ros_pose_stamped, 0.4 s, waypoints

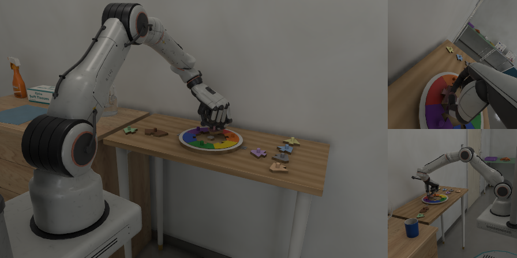R 733 -12 35, 0 -1 -100, 9 -100 1, 0, tips 25 51 154, 26 80 157, 9 64 89, -14 60 80, -31 60 72. Base. Camera -297 -545 469, 80 49 -35, 53 -85 2
pose: {position: {x: 0.7325, y: -0.0117, z: 0.0351}, orientation: {x: 0.999, y: 0.045, z: -0.001, w: 0.006}}
gripper: {position: 0.0000}
thumb: {thumb_x: 0.0245, thumb_y: 0.0512, thumb_z: 0.1540}
index: {index_x: 0.0258, index_y: 0.0801, index_z: 0.1565}
middle: {middle_x: 0.0095, middle_y: 0.0643, middle_z: 0.0887}
ring: {ring_x: -0.0141, ring_y: 0.0601, ring_z: 0.0798}
little: {little_x: -0.0313, little_y: 0.0597, little_z: 0.0723}
base: {forward: 0.0000, left: 0.0000, turn_left: 0.000}

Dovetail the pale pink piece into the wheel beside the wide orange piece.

pose: {position: {x: 0.7321, y: -0.0131, z: 0.0352}, orientation: {x: 0.999, y: 0.046, z: -0.001, w: 0.007}}
gripper: {position: 0.0005}
thumb: {thumb_x: 0.0254, thumb_y: 0.0575, thumb_z: 0.1512}
index: {index_x: 0.0266, index_y: 0.0750, index_z: 0.1527}
middle: {middle_x: 0.0095, middle_y: 0.0643, middle_z: 0.0886}
ring: {ring_x: -0.0143, ring_y: 0.0605, ring_z: 0.0798}
little: {little_x: -0.0302, little_y: 0.0587, little_z: 0.0727}
base: {forward: -0.0001, left: 0.0004, turn_left: 0.000}
